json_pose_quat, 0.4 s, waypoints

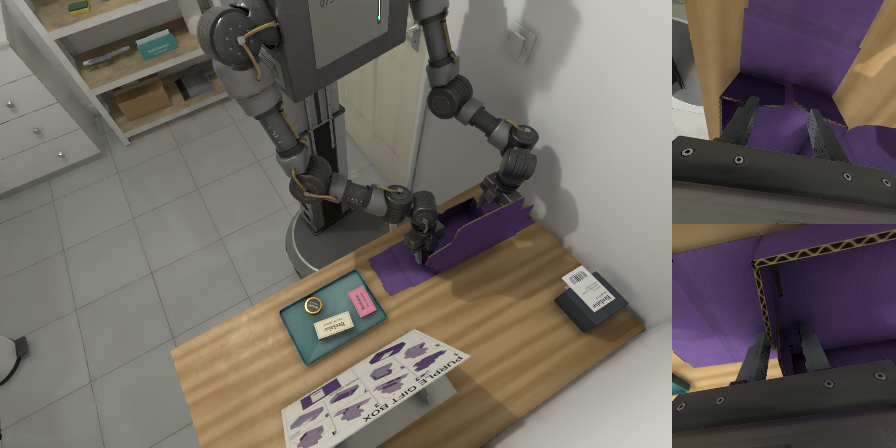R 486 -22 768, 24 -3 -97, 15 99 0, 34. L 514 210 822, -2 -14 -99, 99 -15 0, 58. Base. Camera 778 -505 1851, -44 27 -86, 61 79 -6
{"right": {"position": [0.486, -0.022, 0.768], "rotation": [0.122, 0.073, 0.990, -0.008], "gripper": 0.034}, "left": {"position": [0.514, 0.210, 0.822], "rotation": [0.046, 0.755, 0.652, -0.051], "gripper": 0.058}, "base": [0.000, 0.000, 0.000]}

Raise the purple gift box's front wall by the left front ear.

{"right": {"position": [0.455, 0.021, 0.799], "rotation": [0.121, 0.072, 0.990, -0.008]}, "left": {"position": [0.507, 0.211, 0.809], "rotation": [0.046, 0.755, 0.652, -0.053], "gripper": 0.060}}
